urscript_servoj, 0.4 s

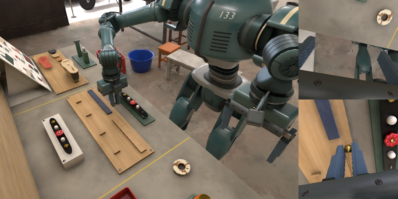R joints 67 48 -82 112 -108 88 -26, 408 -188 68, 0 -1 -100, -100 1 0, 13. L joints 97 79 -80 128 -79 102 -129, 329 314 253, 0 0 -100, 0 -100 0, 110. Torso joints 407. Base. Camera 692 412 617, -47 -61 -64, -79 61 0
servoj([1.1692, 0.8311, -1.4323, 1.9467, -1.8833, 1.5306, -0.4589]) # right
rq_move(225) # right
servoj([1.6885, 1.3727, -1.4014, 2.2380, -1.3732, 1.7785, -2.2526]) # left
rq_move(0) # left
set_torso([0.407])
set_base([0.000, 0.000, 0.0000])

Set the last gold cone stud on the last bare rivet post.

servoj([1.1260, 0.6860, -1.4733, 2.1231, -1.9563, 1.6018, -0.1474]) # right
rq_move(255) # right
